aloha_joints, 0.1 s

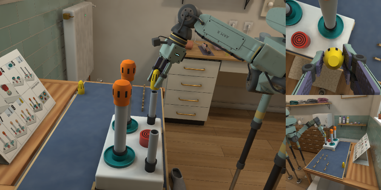R joints -81 111 64 107 78 92 -50, 694 178 261, 36 11 -93, 30 -95 1, 33. Torso joints 576. Base. Camera 739 969 603, 0 -89 -46, -100 -4 8
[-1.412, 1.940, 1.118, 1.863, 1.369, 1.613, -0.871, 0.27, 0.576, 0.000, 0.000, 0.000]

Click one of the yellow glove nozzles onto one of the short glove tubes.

[-1.420, 1.935, 1.127, 1.880, 1.384, 1.601, -0.882, 0.18, 0.576, 0.000, 0.000, 0.000]
